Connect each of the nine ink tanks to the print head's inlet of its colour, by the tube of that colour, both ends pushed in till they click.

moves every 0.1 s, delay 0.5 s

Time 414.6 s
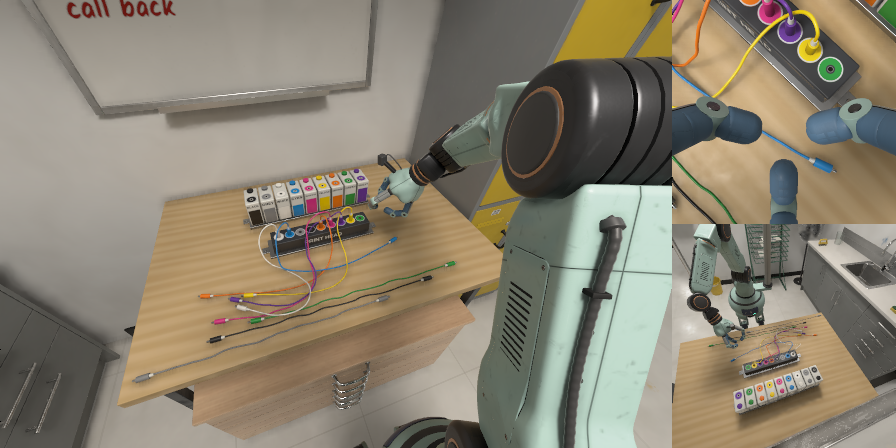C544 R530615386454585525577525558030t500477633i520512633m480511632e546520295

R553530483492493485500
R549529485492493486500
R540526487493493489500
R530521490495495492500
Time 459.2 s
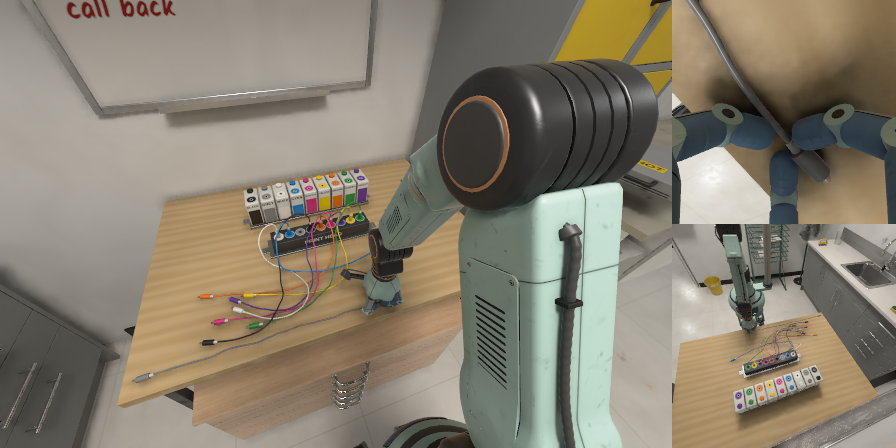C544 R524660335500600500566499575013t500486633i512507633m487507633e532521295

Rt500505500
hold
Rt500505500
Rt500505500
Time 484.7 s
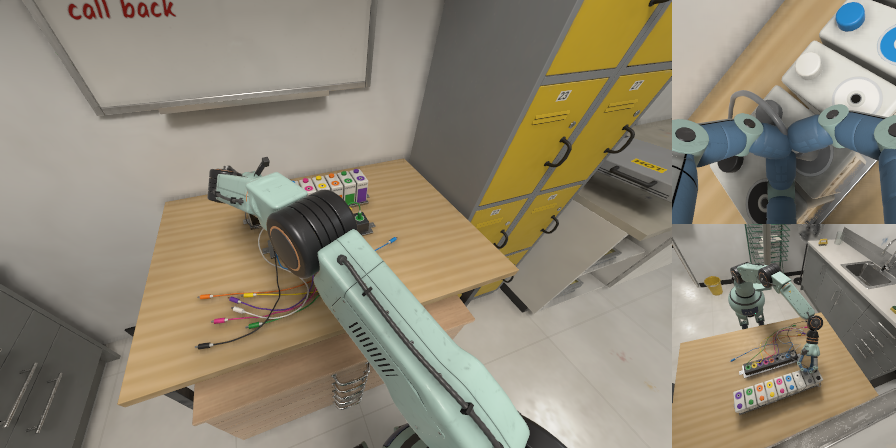C544 R434625422508560580542571443000t500496631i511505631m492502631e486564312

R500499503
Rt500518486i478487479m519490480
Rt500516487i481489483m518490482
Ri480488482m519490481
Rt500517486i479488481m519489480
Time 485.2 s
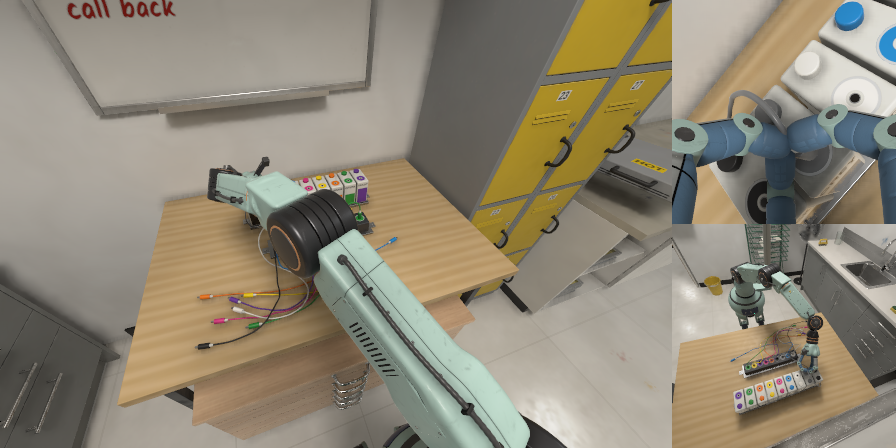C544 R434624421509560579542570442000t500497631i510505631m492502631e487564311

R500503500t500518485i479488480m520489479
Rt500518484i478487479m521488478
hold
Rt500513487i482489483m517490482
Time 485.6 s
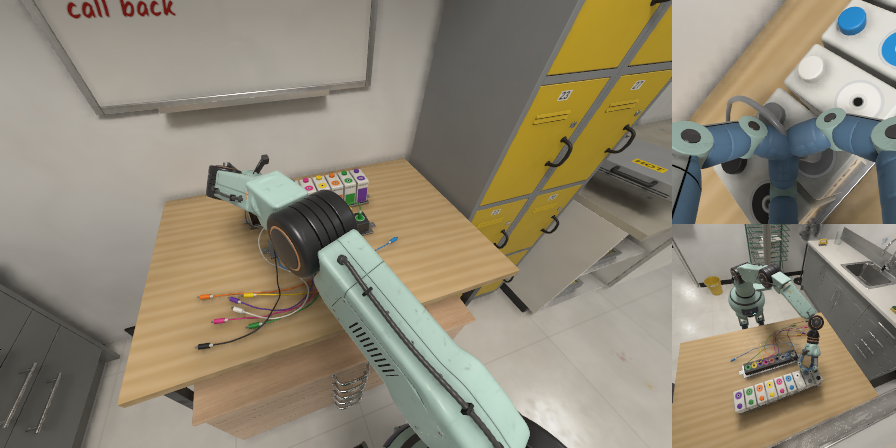C544 R434623422509560579542570442000t500499632i508505631m493504631e487564311

R500502500t500498496i494497494m505498493
R500501500t500483501i508505501m491505500
Rt500479502i511508502m488508501
R500496500t500478503i511511504
R501497499t500490500i507506502
R500494496t500498499i502502501
R499489492499501501500t500502499i500499500
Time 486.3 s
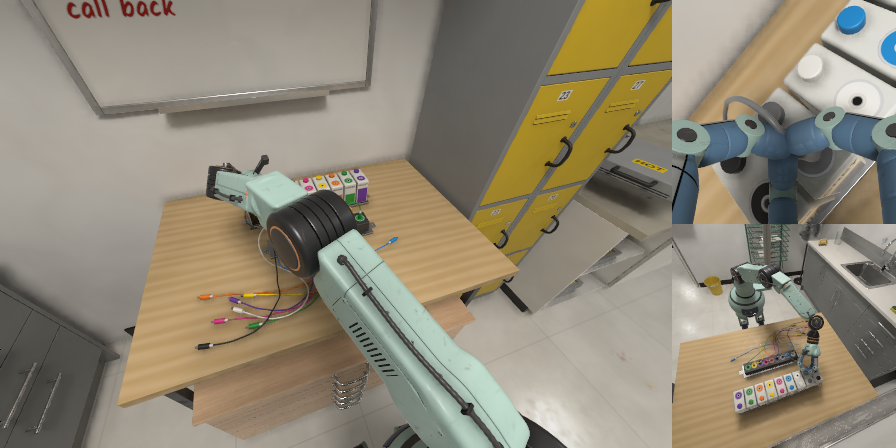C544 R434624421509561579542570442000t500496631i509503630m492504630e487564311

R498479485498501503500t500502500i499499500
R497469476497501505500
R495464466495502508500
R494464456493502509500
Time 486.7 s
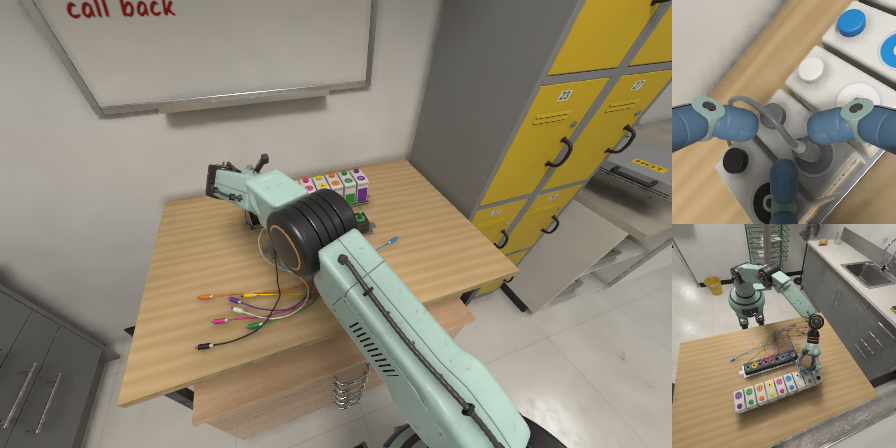C544 R435622421509560579542570442032t500475633i521513633m481511632e487563310

R492473448490502509500
R491485442488501508500
R490497438486500507500
R490505436485500505500
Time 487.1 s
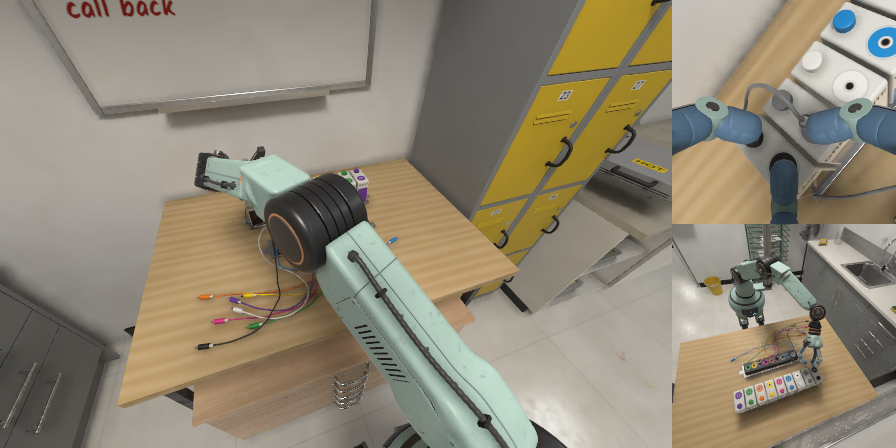C544 R433612413506563577537570439030t500477633i520512633m480512632e489554306

R490511436485501504500
R489514436485501504500
R489517437484500503500
R490520440484500502500
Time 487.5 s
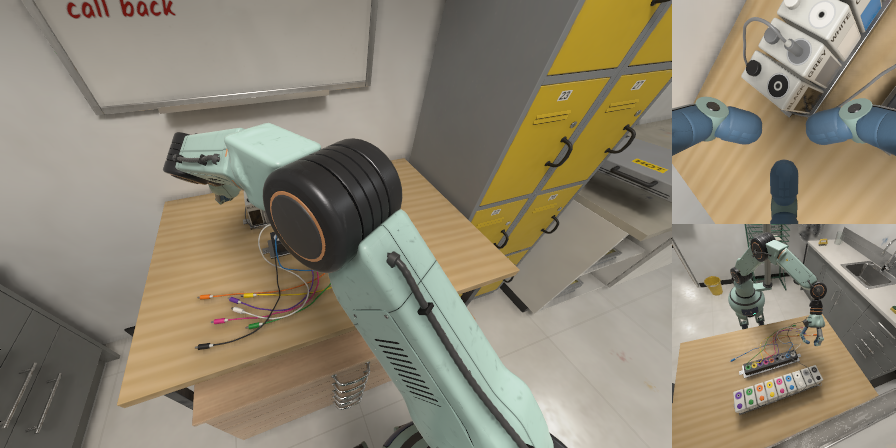C544 R429602389498574567527565429030t500477633i520512633m480512632e495537295

R490527441483501501500
R489532443483502500500
R490537446483503499500
R491540448483503498500
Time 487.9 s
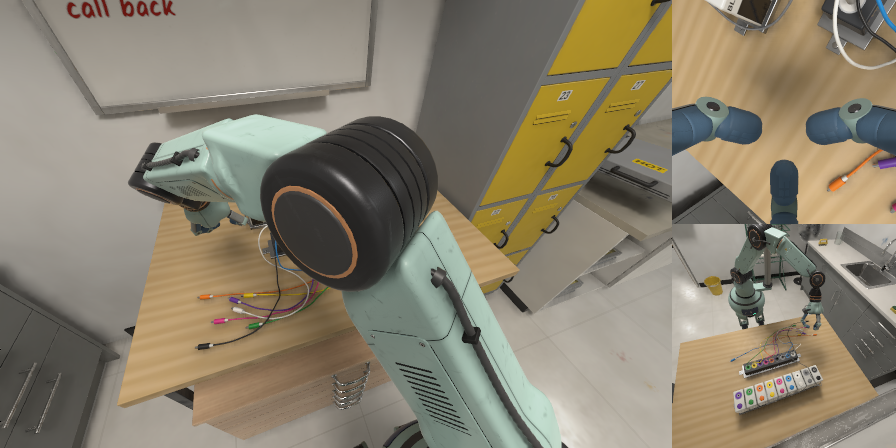C544 R425607361493586550523550417030t500477633i520512633m480512632e498528285

R491540451484503497500
R491539453485504497500
R492534460488504497500
R494528469491503498500
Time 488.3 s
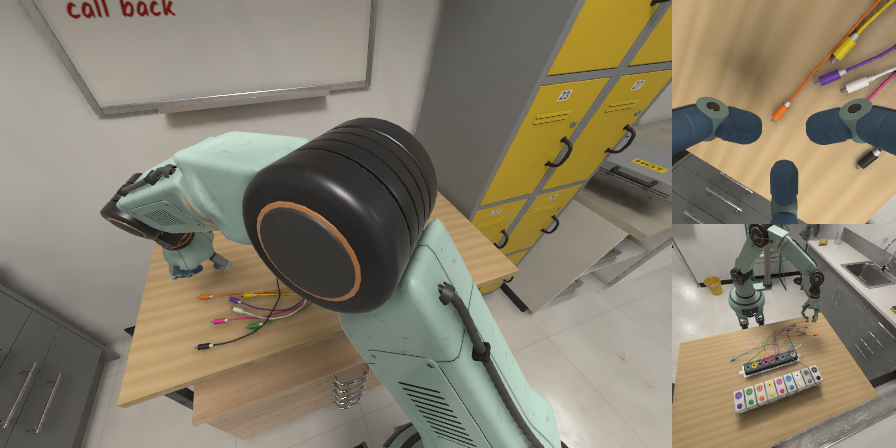C544 R420619335493596529521530407030t500477633i520512633m480512632e497527280

R497519479494501499500
R499511489496500499500
R499505495
hold
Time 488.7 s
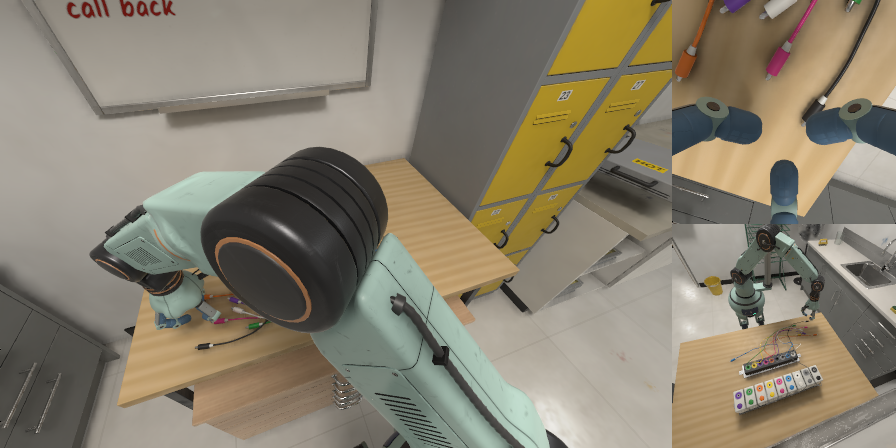C544 R417636313498600507516508402030t500477633i520512633m480512632e490532279

hold
R504507500
R508515501501501500500
R510523501
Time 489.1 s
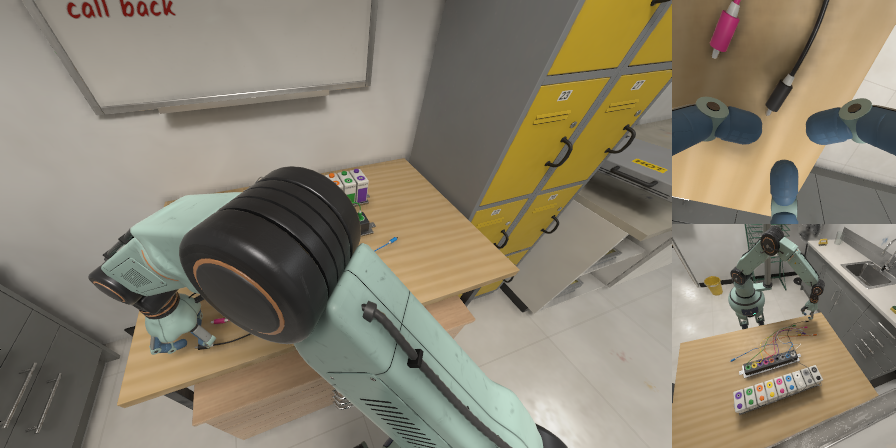C544 R416644305501600499514499401030t500477633i520512633m480512632e485536279

R511528501500501501500
R508525501
R503518500t500506500i495497500m505497500
R500512500t500502500i499499500m501499500
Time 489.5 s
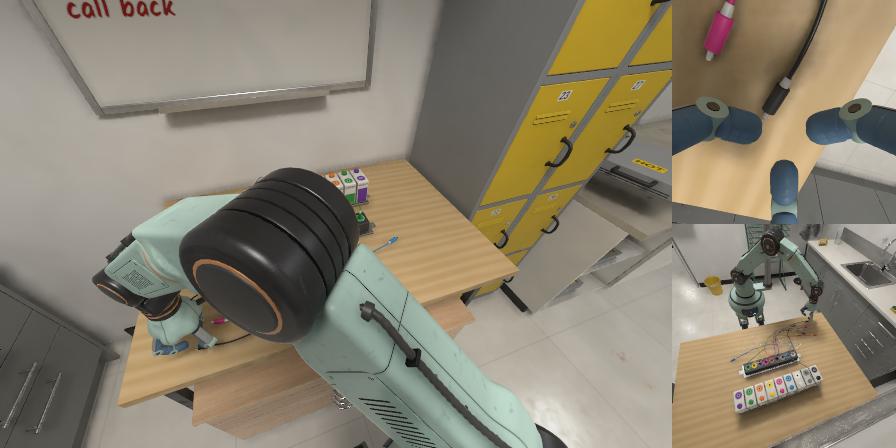C544 R417646305500600499514499401030t500477633i520512633m480512632e485536279

R500508500t500502499i496498498m503498499
R500505500t500504500i496497500m504498500
R500503500t500504500i496498500
R500502500t500504500i497498501m503498501
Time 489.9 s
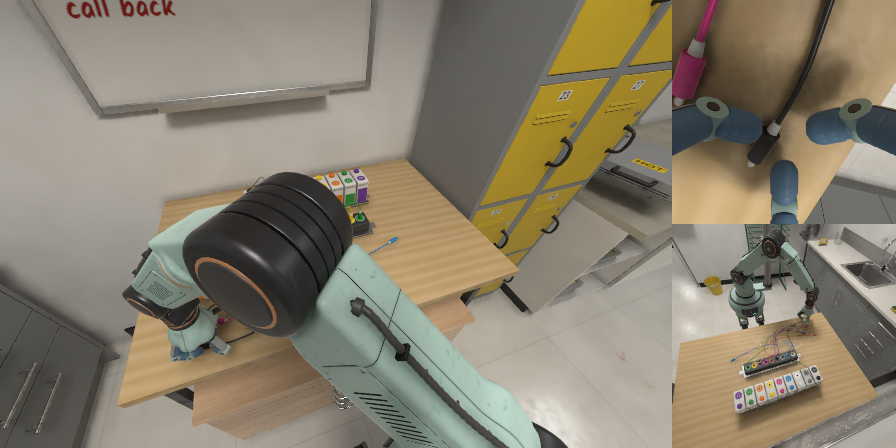C544 R420656305500600500513500401030t500477633i520512633m480512632e483538281

Rt500504500i496498500m504498500
Ri496498500m504497500
R500502500t500499500i496498500m500499500
Ri496498500m499500500
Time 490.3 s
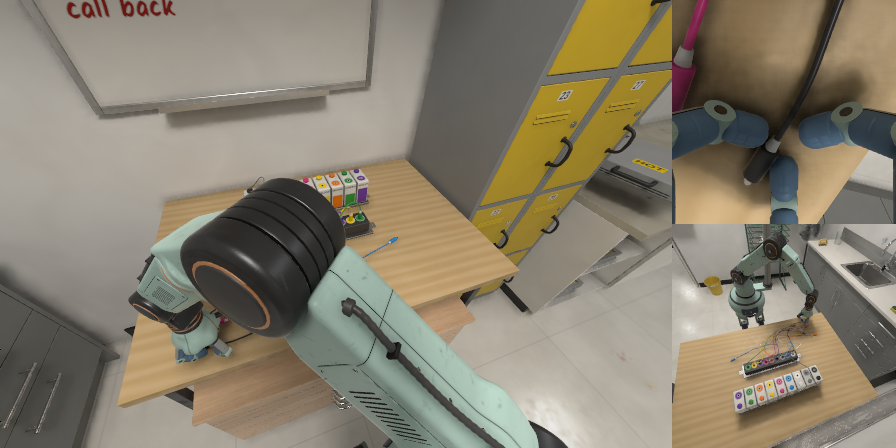C544 R420660305500600500513500401020t500482632i515509632m484509632e482540281

Ri496497500
Ri496498500
Ri496498501
Ri496498501
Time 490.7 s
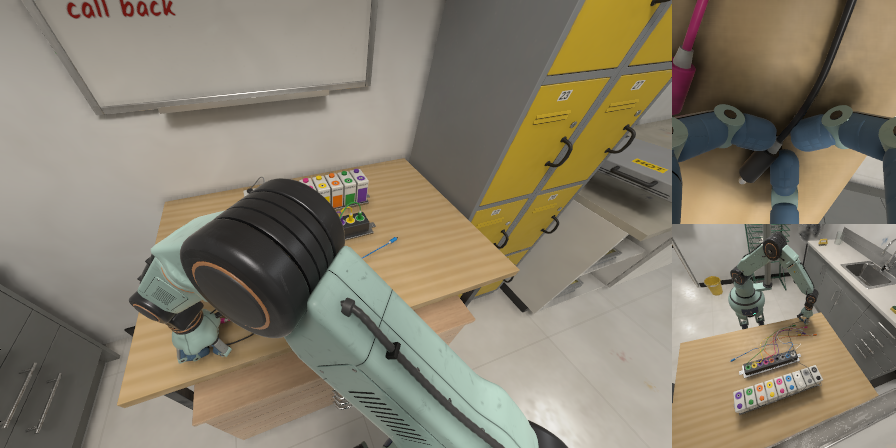C544 R420660305500600500513500401012t500486633i511507632m488508633e482540282

Ri496497501
Ri496497500
Ri498498500
Rt500503499i498499498m503498498
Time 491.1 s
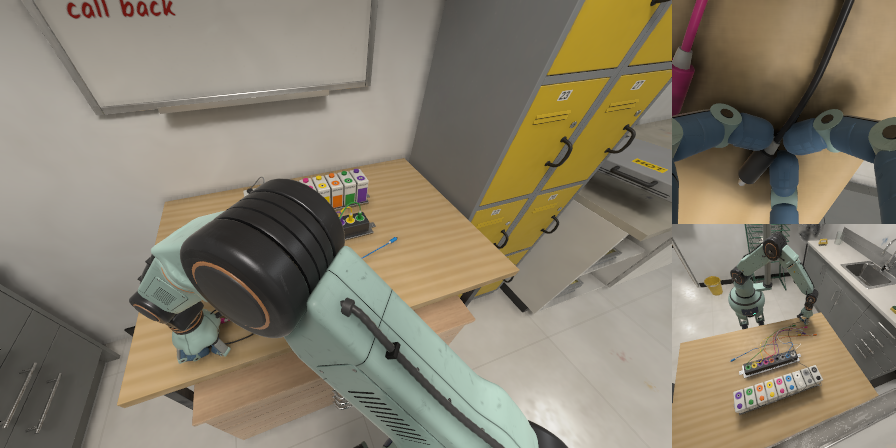C544 R420660305500600500513500401010t500484632i507504632m487507632e482540282

Rt500505498i496497496m506497497
Rt500506497i494496494m507496495
Ri494496495
Rt500505498m505497497
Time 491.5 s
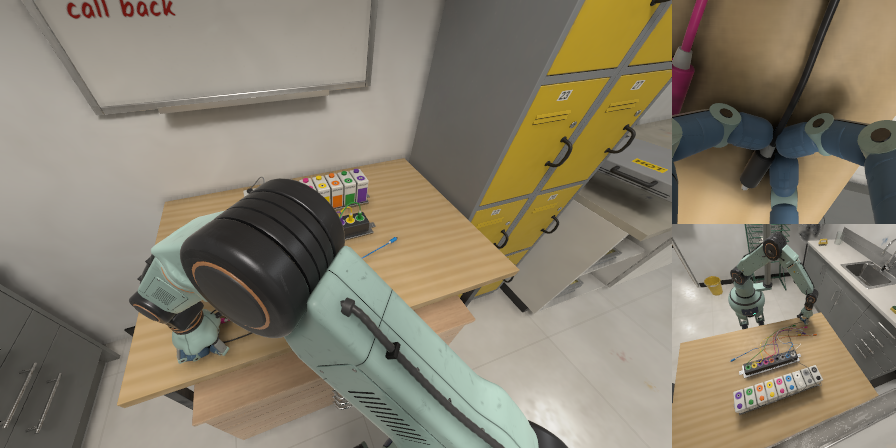C544 R420660305500600500513500401007t500484632i503502632m487508632e482540282

Rm504497498
hold
hold
Rm504497497
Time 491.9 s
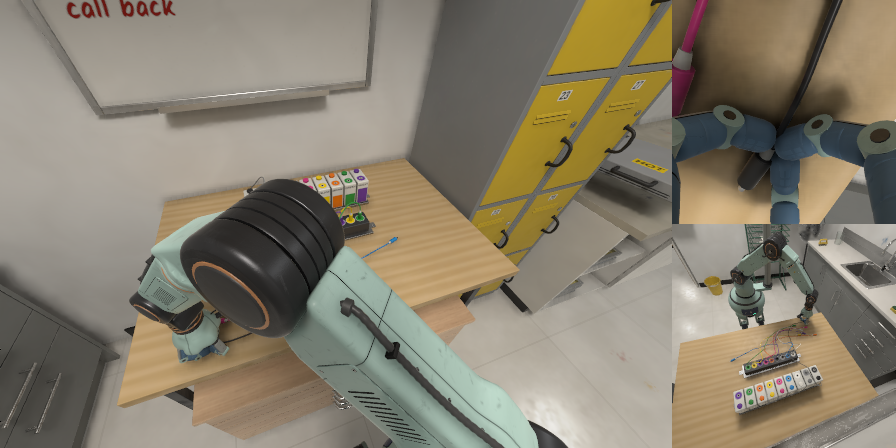C544 R420660305500600500513500401003t500486631i502502631m490506630e482540282

hold
R500497501500501500500
R500492504500502501500
R500484510499506503500t500504498i495496496m503497498
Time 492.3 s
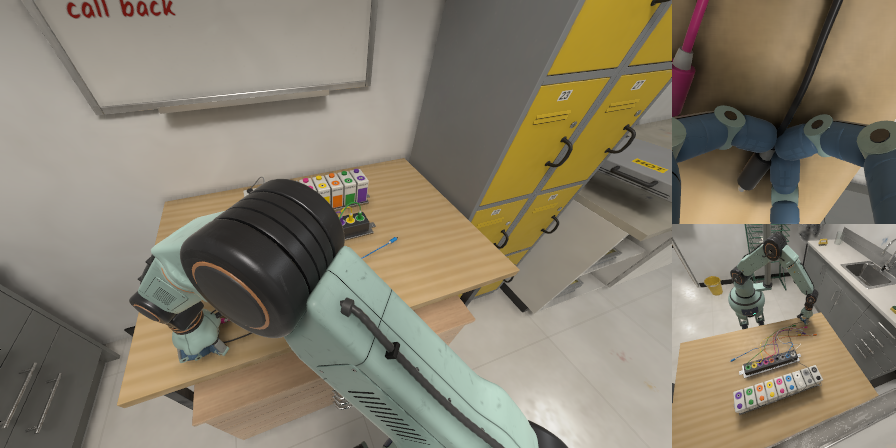C544 R420660305500600500513500401002t500486631i502502631m491506631e482540282

R501476515498512506500t500502499i497497498m501498499
R502472517497520509500i497498499m501499500
R502472519496526511500
R502474521495529513500i497498498
R502475522495530513500t500503499
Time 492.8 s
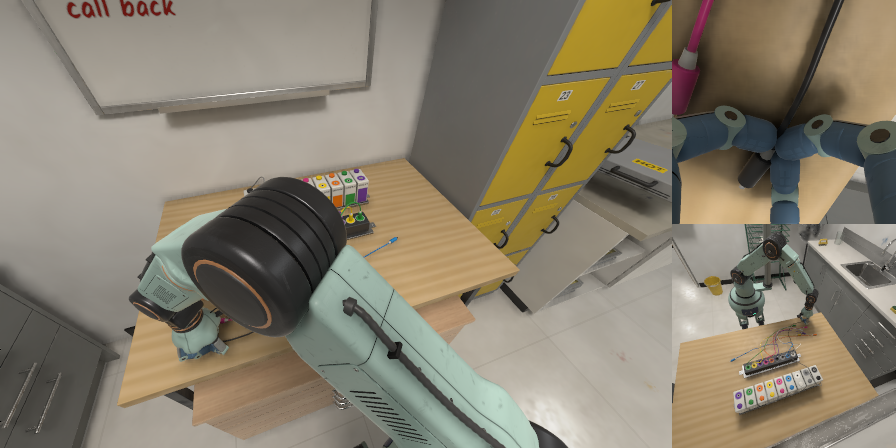C544 R420659306499600500511500401002t500486632i502502631m491506630e483539282

R502476523495531513500
R501478525495531513500m502498499
R501480526494530513500i497497497
R501481528494531513500
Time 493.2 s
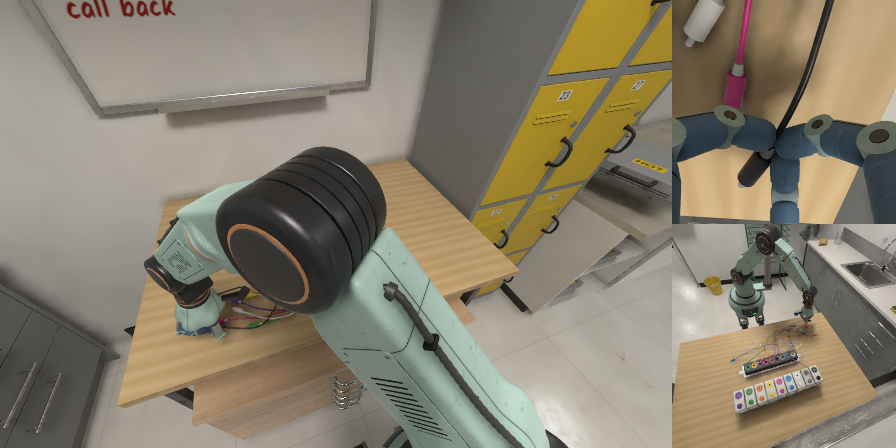C544 R420647313486599498483495401003t500486632i502502632m490506631e491533283

R502482528494531513500
R501482529494531513500t500503498i496497497m503498498
R501482529493530513500t500504498i495497496m503497498
R501482529493530514500i495496496m504497497
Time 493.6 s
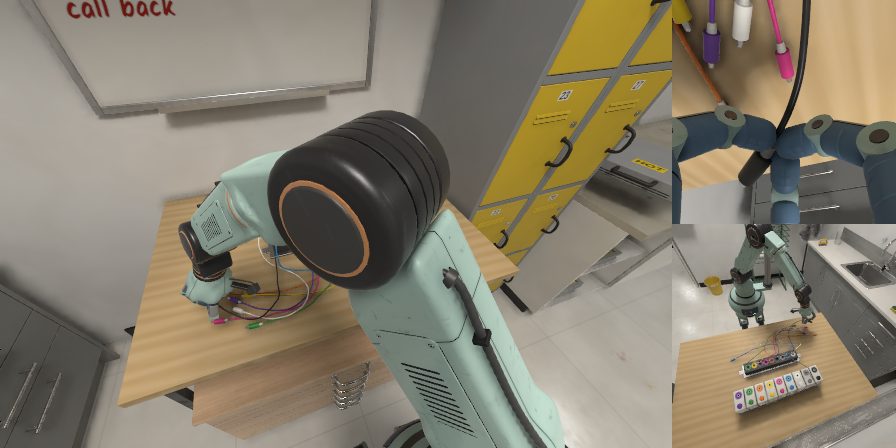C544 R421636324466594502443480420003t500486632i502502632m490506632e501526284

R501482529494529514500t500505497i494496495m505496497
R501482530493529515500t500506497i493495494m506496496
R500482531493530515500t500505497i494496495m505497497
R501482531493530515500t500503498i496497497m502498498
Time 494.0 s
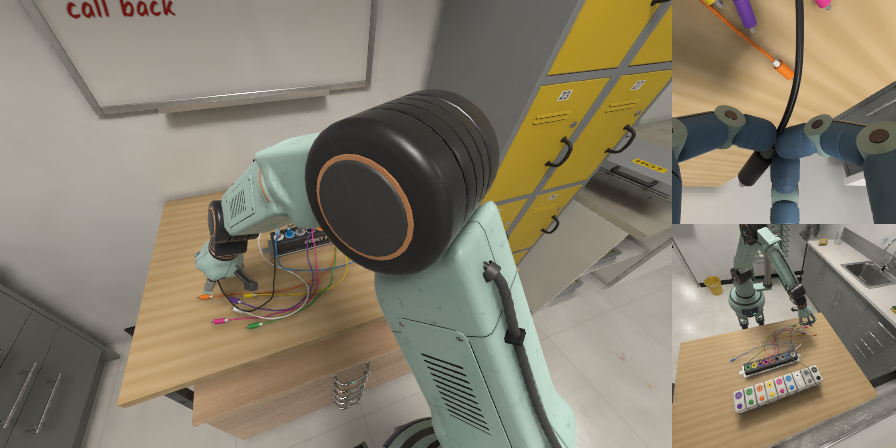C544 R421628337451586513419460457003t500486632i502502632m490506632e507523285

R500482531493529516500
R500483532493528517500t500503499m502498499
R500487528494524514500m502498499
R500492521496517510500t500504498m503498498
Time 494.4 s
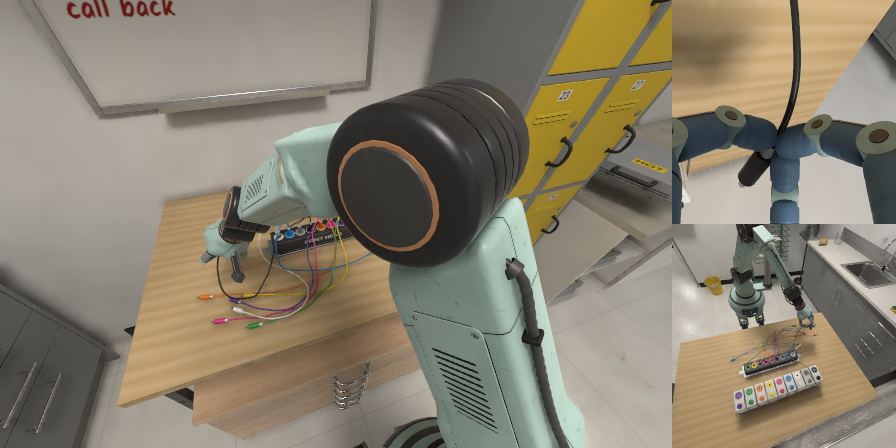C544 R421620350442576528420439500002t500487632i502502632m491506631e511522285

R499494516497513508500t500503498i496497497m502498498
R499495515497512508500
R500494516497513508500
R500494523496518512500m502498499
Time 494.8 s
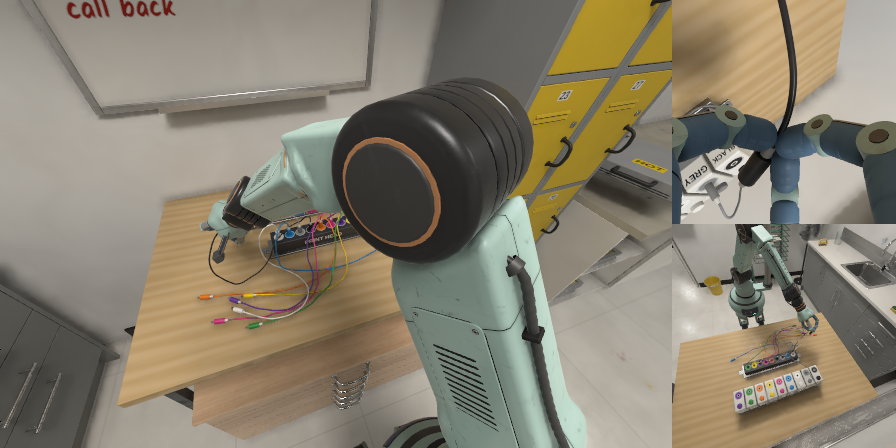C544 R421612365441566546446425539003t500486633i502502633m491506632e511522286

R500493532494524516500
R499495536493527519500
R499495537493527519500t500504498i495496496m503497498
R500495537494527520500m504497497
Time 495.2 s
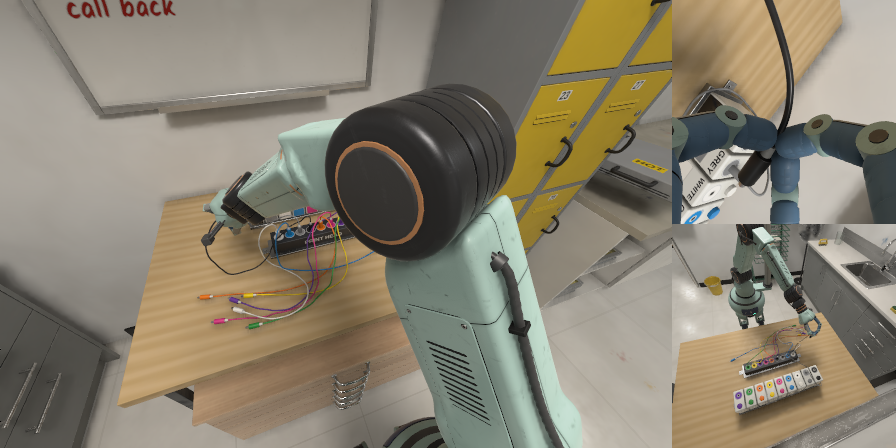C544 R422609373444562555467422554003t500486633i502502633m490506632e510524287

R500496536494526520500t500505497i494496495m505497497
R499497536494526521500t500506497i493495494m505496496
R499498537495526522500i492495494m506496496
R499502536495525522500
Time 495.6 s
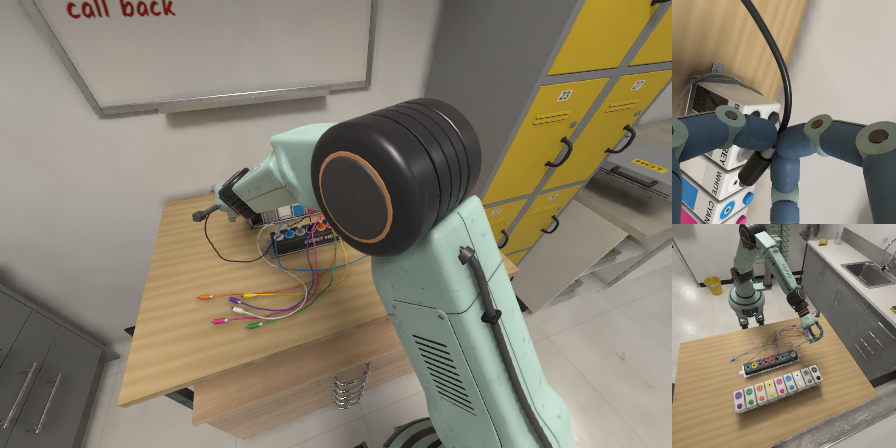C544 R422606386452555568506425565003t500486633i502502633m490506632e506528291

R499506533495524522500
R499514529495523521500t500506496
R498522523495520518500
R498527516496515514500
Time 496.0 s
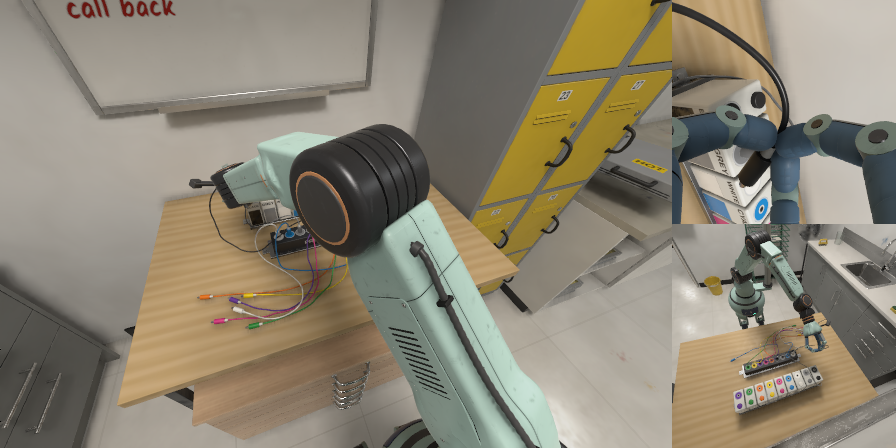C544 R423604403465550579553441561002t500487633i502502633m491506632e500536298

R498526510498510509500t500506497m505496497
R499520505499505505500t500504498i495497496m503498498
R499513502t500503498i496497497m502498499
R500505500
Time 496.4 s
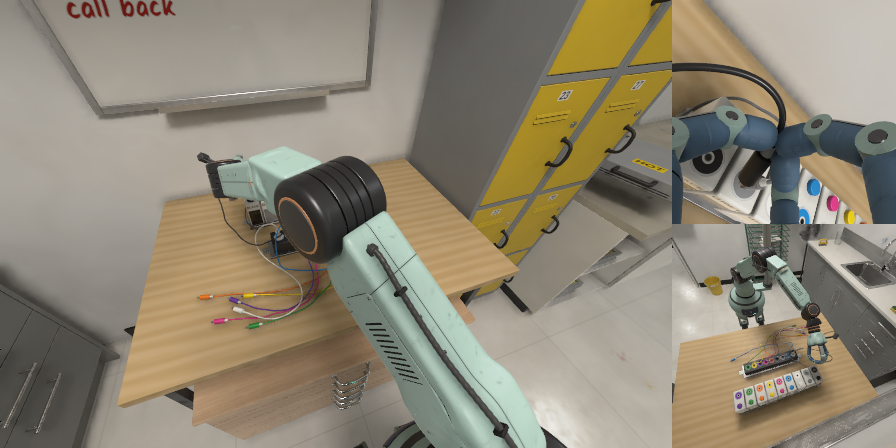C544 R423608418480548585587469538002t500487633i502502633m491506632e493549305

hold
R500500500t500504498
hold
R500501500
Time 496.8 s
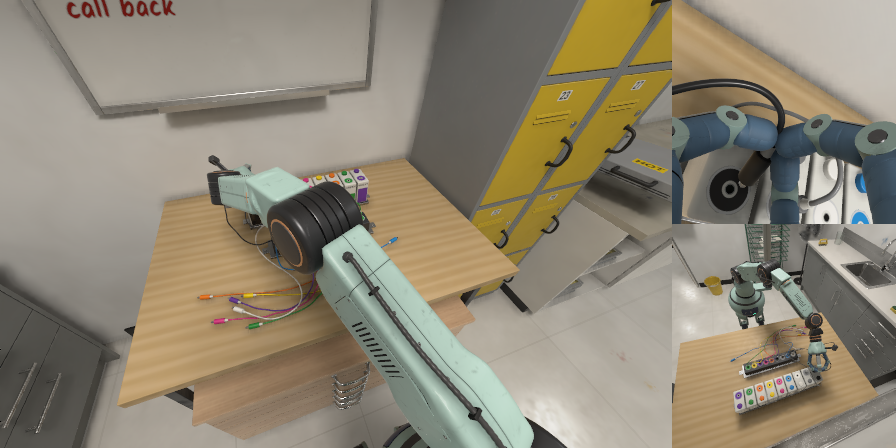C544 R422618422487550586596485524002t500487633i502502633m491506632e488560309

R500504499
R500507498
R500509498t500503498
R500509499
R501506498498501501500
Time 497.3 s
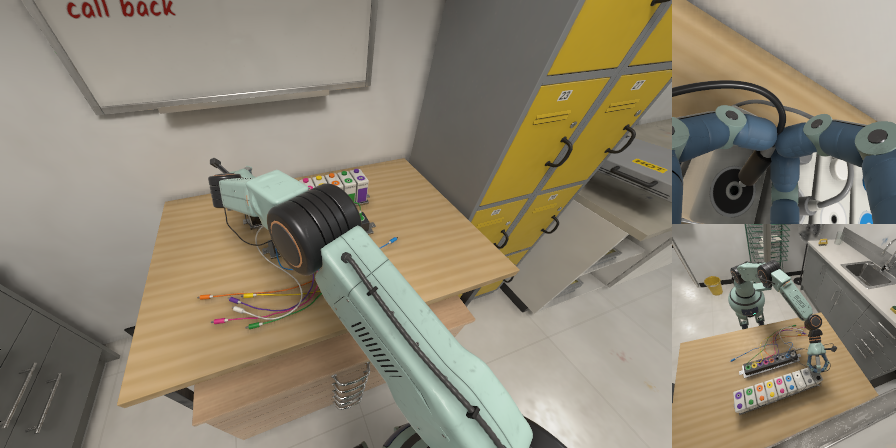C544 R422620423486550586596485524002t500486633i502502633m491506632e488561310

R502504495496501502500t500504498
R503504494495500503500i494497496m502497498
R503505494495500503500t500505497i493496495m503497497
R504505494495500503500m503496497
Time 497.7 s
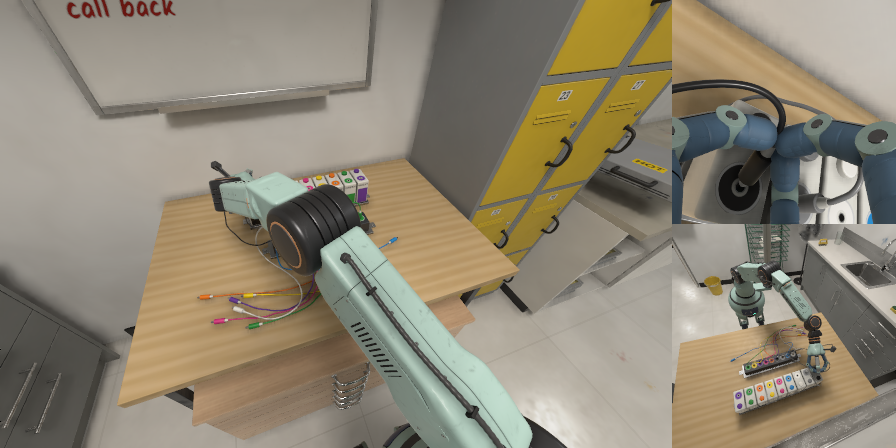C544 R422622422486550586596485524002t500486633i502502633m491506632e488561310

R504504494494500503500t500506496i491495493m503496497
R504505494494500503500
R503505495495500503500
R502506497
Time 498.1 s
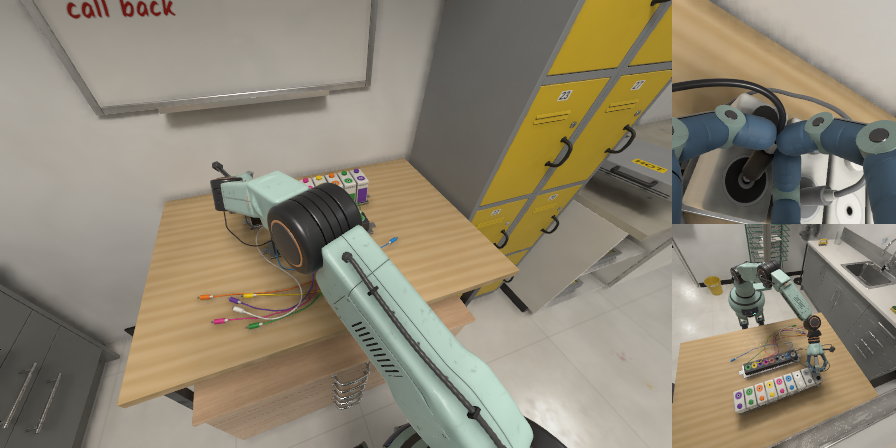C544 R423623421485553584597489524003t500486634i504502634m492507632e488560310

R501506498498500500500
hold
hold
hold
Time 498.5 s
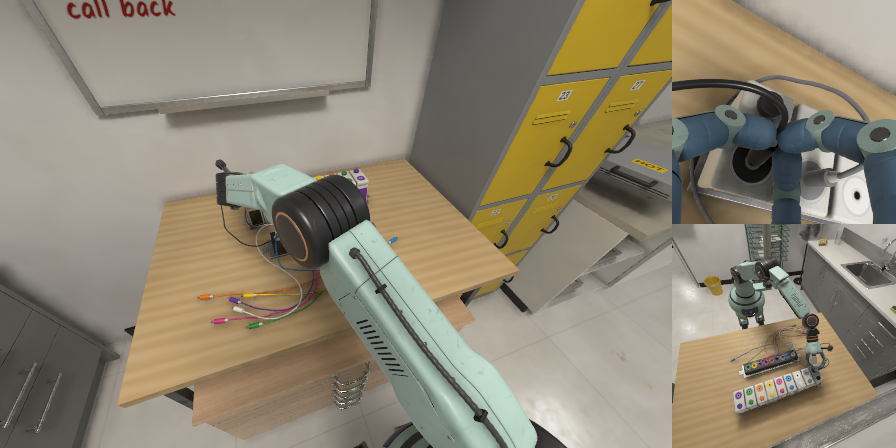C544 R424623418482558580597496524003t500486633i505502634m493506631e490556309

R502508501499500499500
R502511501499499499500t500511493i485492488m508494493
R502515500t500517488i478488478m516490486
R502518500t500521484i474486471m520487480
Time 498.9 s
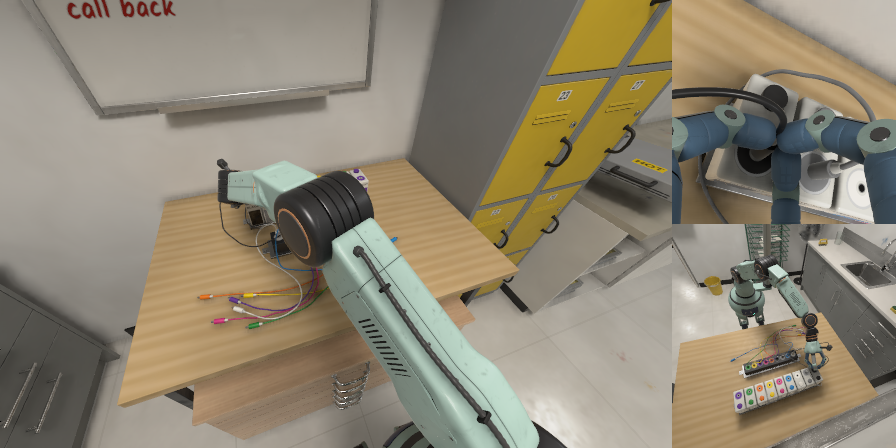C544 R424623417481560578597499524003t500486633i505502634m493506631e491555309

R501520500m520487480
R501520501
R501521501
R501520501
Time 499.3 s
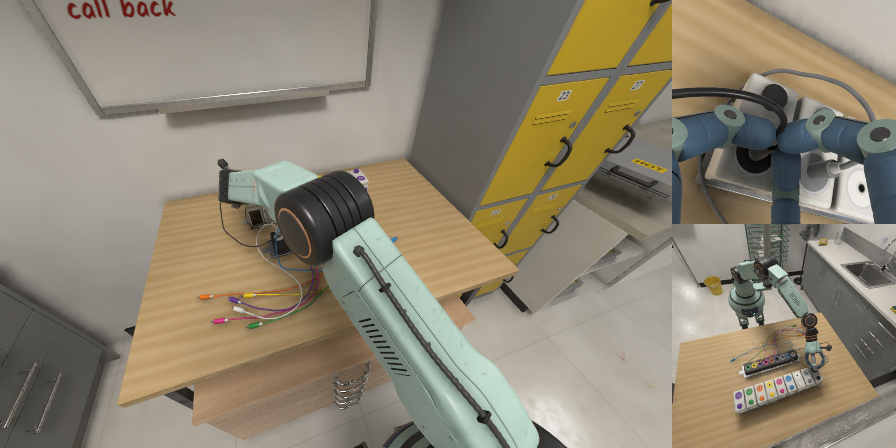C544 R424624418480560578597499525003t500486633i504502634m493506631e491555309

R501512502
R501503503
R501501503
hold
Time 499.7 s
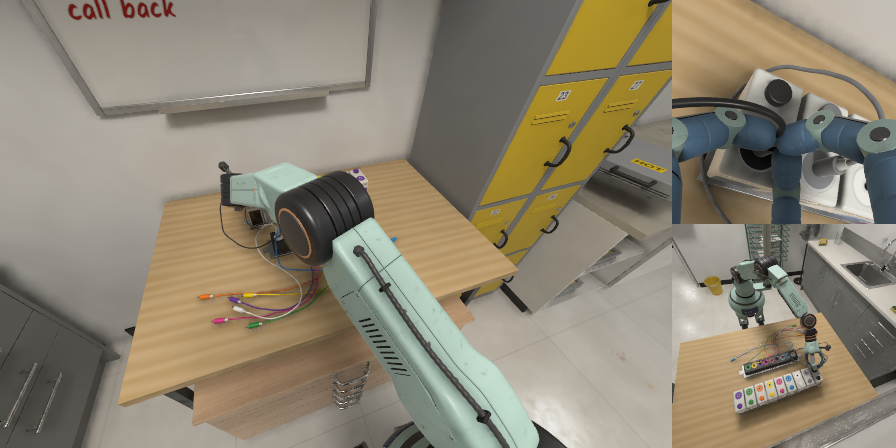C544 R424625417480559578597500525001t500486633i504501632m494505630e491555310

hold
R501501502i475486473
Rt500514488i483491482m512491486
R501500501t500501496i501501495m498499496
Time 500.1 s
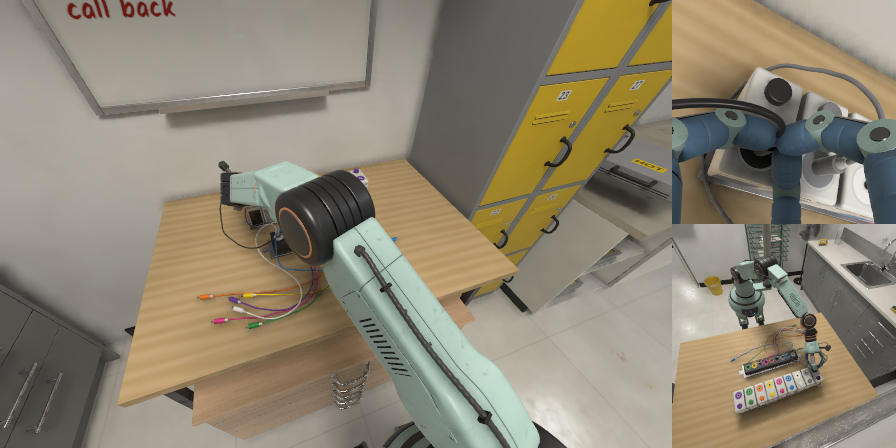C544 R425625417480560577597499525001t500486633i504501632m494505631e492555309

R501499501t500491500i515510500m488506501
R501498500t500490501i517511501m487506503
R501495498500500499500t500490502i518510503
R501493495500499498500t500496500i508504501
R501489492502496497500t500500499i502501501
R503481487504490493500t500501500i498499500
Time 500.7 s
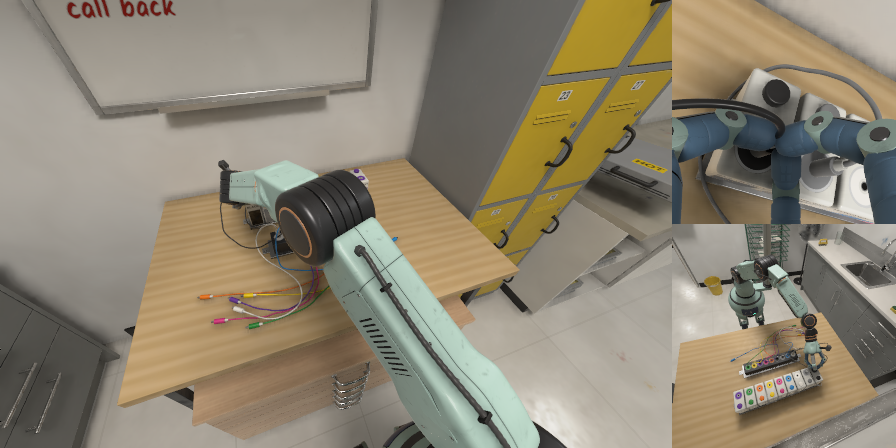C544 R425624417481561577597499525001t500486632i504501631m494505630e492555309

R505474483507484487500t500501500
R506470478510477481500
R506470475512472477500
R507474472513469475500
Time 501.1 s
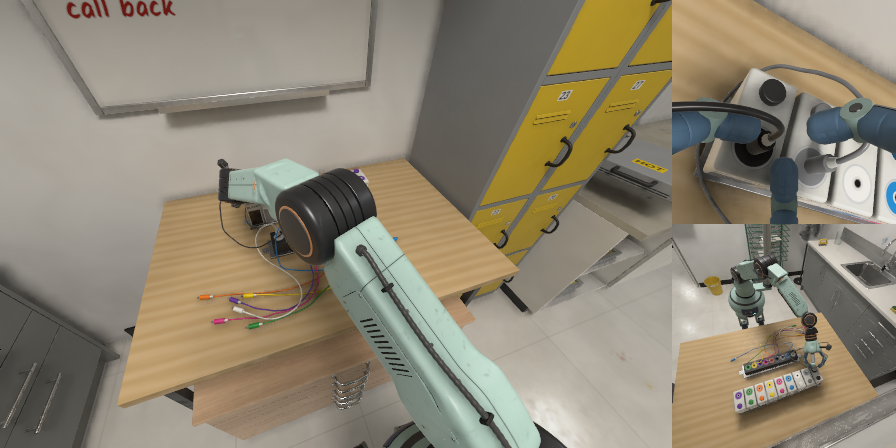C544 R425622416481561577597497526031t500476633i521512633m481511633e492553308

R507481468514466474500
R508489464513466474500
R508497463512467474500
R506502472509475480500
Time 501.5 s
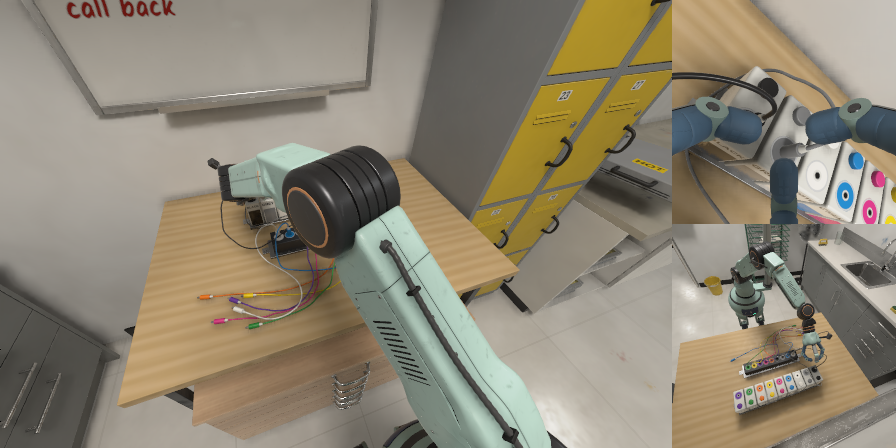C544 R427612409474557578585476546029t500477633i520511633m481511633e498541302

R504504481505483487500
R503504485504487490500
R504503486504487491500
R504504486504487491500
